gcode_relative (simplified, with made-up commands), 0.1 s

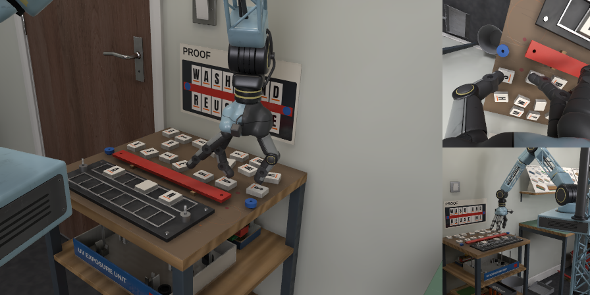R 667 -190 63, -1 0 -100, -3 100 0, 50, tips 0 -37 176, 30 124 158, 0 36 178, -30 121 160. Base. Camera -215 -483 524, 85 34 -40, 38 -92 2

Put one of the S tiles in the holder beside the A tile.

G91 G1 X6.5 Y-7.0 Z-3.6 A-0.1 B-0.1 C-3.3 S50.1
